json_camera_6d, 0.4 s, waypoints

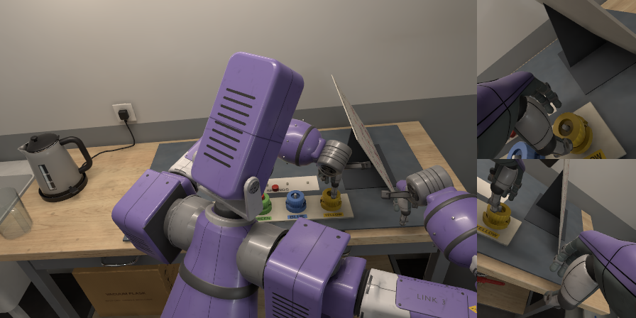R 429 144 948, 13 79 60, 22 -61 76, 32, tips 15 24 125, 24 70 125, 6 70 126, -10 40 66. L 285 86 1108, 12 79 60, -4 60 -80, 52, tips 16 -13 124, 24 -81 125, 6 -80 125, -10 -41 63. Base. Camera 855, -12 -79 -59
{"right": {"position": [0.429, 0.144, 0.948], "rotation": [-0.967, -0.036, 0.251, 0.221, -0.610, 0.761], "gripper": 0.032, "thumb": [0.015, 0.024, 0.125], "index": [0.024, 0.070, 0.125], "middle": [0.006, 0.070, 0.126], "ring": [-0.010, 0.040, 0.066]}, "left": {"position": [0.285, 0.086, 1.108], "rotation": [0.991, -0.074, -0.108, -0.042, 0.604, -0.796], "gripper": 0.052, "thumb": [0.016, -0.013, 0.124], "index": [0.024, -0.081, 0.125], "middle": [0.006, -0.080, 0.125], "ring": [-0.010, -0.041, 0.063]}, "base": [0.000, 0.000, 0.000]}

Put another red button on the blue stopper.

{"right": {"position": [0.353, 0.120, 1.006], "rotation": [-0.990, 0.059, 0.129, 0.067, -0.609, 0.790], "gripper": 0.032, "thumb": [0.015, 0.024, 0.125], "index": [0.024, 0.070, 0.125], "middle": [0.006, 0.070, 0.125], "ring": [-0.010, 0.040, 0.066]}, "left": {"position": [0.251, 0.007, 1.117], "rotation": [0.987, -0.032, -0.159, -0.107, 0.609, -0.786], "gripper": 0.037, "thumb": [0.015, -0.020, 0.124], "index": [0.024, -0.072, 0.125], "middle": [0.006, -0.071, 0.125], "ring": [-0.010, -0.041, 0.066]}, "base": [0.000, 0.000, 0.000]}
